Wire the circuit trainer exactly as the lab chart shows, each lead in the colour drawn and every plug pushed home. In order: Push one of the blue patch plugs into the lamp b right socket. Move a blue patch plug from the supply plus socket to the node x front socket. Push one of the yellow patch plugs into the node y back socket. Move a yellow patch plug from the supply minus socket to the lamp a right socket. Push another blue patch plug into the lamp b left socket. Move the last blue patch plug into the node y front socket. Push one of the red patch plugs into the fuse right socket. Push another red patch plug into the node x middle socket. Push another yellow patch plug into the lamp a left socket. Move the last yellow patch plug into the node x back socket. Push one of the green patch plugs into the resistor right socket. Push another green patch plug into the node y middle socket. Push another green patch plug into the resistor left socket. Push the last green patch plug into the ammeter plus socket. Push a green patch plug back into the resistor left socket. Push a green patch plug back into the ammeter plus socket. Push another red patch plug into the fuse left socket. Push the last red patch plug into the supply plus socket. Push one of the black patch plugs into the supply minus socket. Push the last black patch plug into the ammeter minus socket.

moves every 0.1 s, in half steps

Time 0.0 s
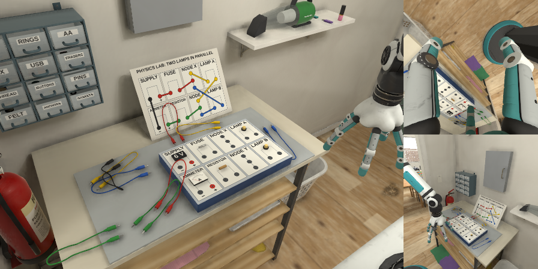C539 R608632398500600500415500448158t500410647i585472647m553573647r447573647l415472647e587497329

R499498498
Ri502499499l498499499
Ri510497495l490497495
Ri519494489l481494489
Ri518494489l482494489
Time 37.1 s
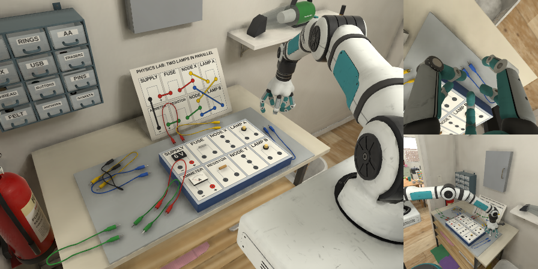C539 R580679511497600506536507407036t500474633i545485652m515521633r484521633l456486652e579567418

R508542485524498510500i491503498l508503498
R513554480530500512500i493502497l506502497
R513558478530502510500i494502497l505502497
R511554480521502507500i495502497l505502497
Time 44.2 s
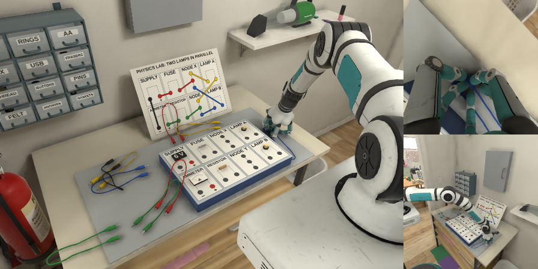C539 R580703507488595527536530412036t500474633i509498639m515521633r484522633l488496641e582571418

hold
hold
R501500496
R501488496
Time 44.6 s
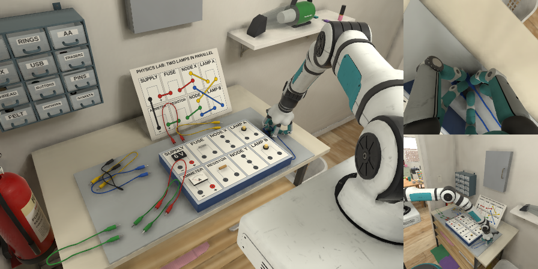C539 R580702507488596527536530412036t500474633i510498639m515521633r484522633l488496641e582570418

R501472496
R499456498
R499450498
R499454498
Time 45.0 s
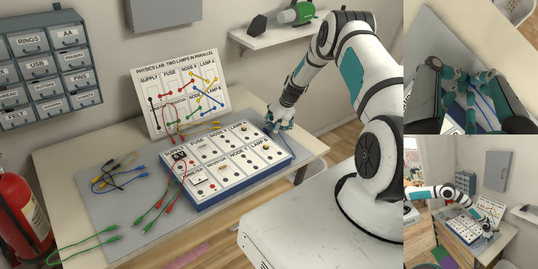C539 R580695506489596527536530412036t500474633i510499639m515521633r484522633l488498641e582563417

R501470498
Rl509500495
hold
hold
hold
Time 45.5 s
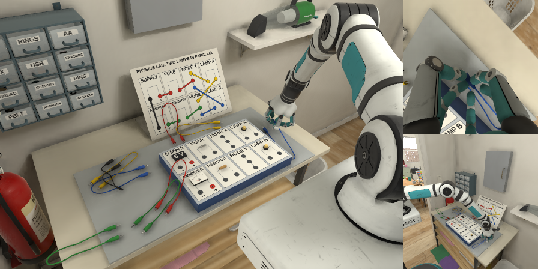C539 R581692506489596527536529412037t500474633i510499639m516522635r484522635l488497641e582561416

hold
hold
Rm501501504r500500504
hold
Rm501501504r500501504
Rm502502504r498502504
Rm502503504r498503504
Rm502503504r497503504
Rm502503504r498503504
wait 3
Rm503504504r497504504
hold
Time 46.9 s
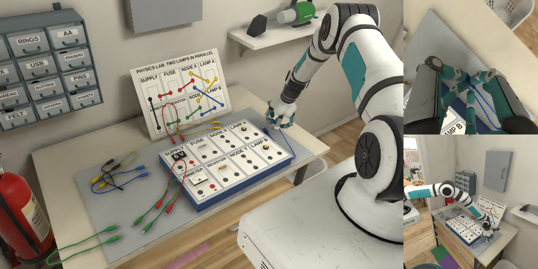C539 R581692506489596527536529412047t500474633i510499639m520528644r480528644l488497641e582561416

Rr497504503
hold
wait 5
Rm495494502r505494502
hold
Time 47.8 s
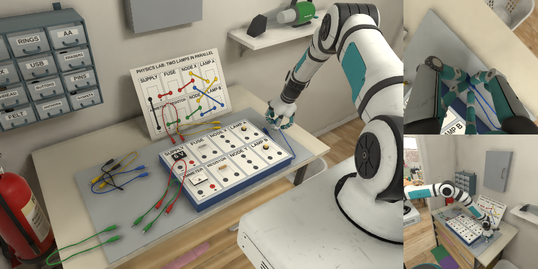C539 R581692506489596527536529412052t500474633i510499639m522530647r478531647l488497641e582561416

Rm495494502r505494502
Rm495493501r504493501
Rm495493501r504493501
Rm495493501r504493501
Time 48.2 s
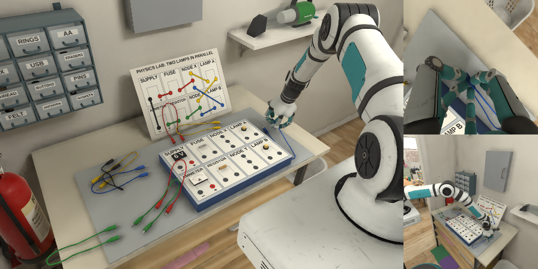C539 R581692506489596527536529412037t500474633i510499639m515522650r484522650l488497641e582561416

Rm495493500r505494500
hold
hold
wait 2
Rm495493497r504494498
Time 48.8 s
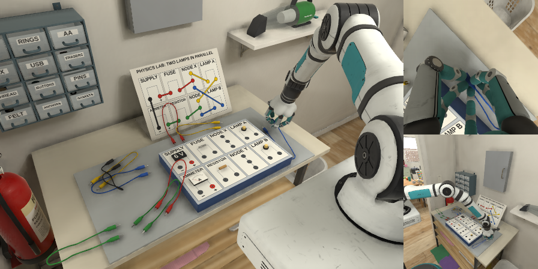C539 R581692506489596527536529412028t500474633i510499639m511516650r488517650l488497641e582561416

Rm493491497r506492498
Rr506492498
Rm496494498r506492498
Rm494491495r506492497
